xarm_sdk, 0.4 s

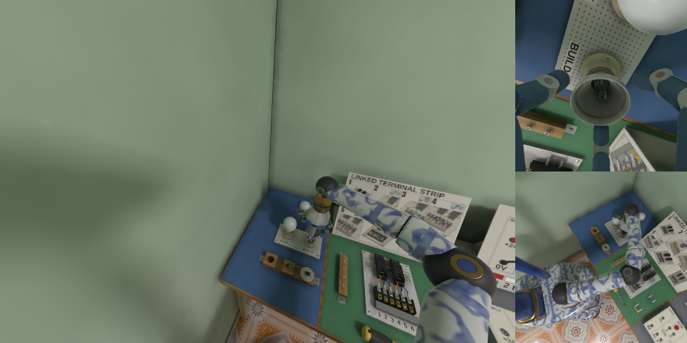R 496 292 85, -1 0 -100, 99 15 -1, 68, tips 0 -42 146, 36 21 147, -36 21 146. Base. Camera 8 206 724, 63 50 -59, 62 -78 0
arm.set_servo_cartesian([496.1, 292.5, 84.9, -179.7, 0.0, 98.9])
arm.set_gripper_position(404)
arm.move_thumb(0.0, -42.0, 146.4)
arm.move_index(36.0, 20.8, 146.5)
arm.move_middle(-36.1, 20.9, 146.4)
base.move(0.0, 0.0, 0.0)

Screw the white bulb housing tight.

arm.set_servo_cartesian([497.0, 292.0, 84.3, -179.7, 0.0, 124.9])
arm.set_gripper_position(407)
arm.move_thumb(0.0, -42.5, 146.5)
arm.move_index(36.2, 21.0, 146.6)
arm.move_middle(-36.3, 21.1, 146.4)
base.move(0.1, 0.0, 0.0)
